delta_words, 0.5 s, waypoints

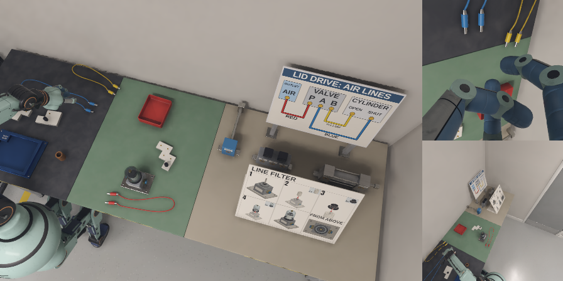R -615 1217 699, 22 85 47, 66 -49 57, 27, tips 0 29 103, 15 9 146, -15 9 146. Base. Camera 1408, 0 92 38, 100 0 0

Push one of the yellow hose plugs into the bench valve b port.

R right 13 down 35 away 51 tipnear 19 ccw 26 tipright 7 close 1t500500500i501500500m499500500 B500500500
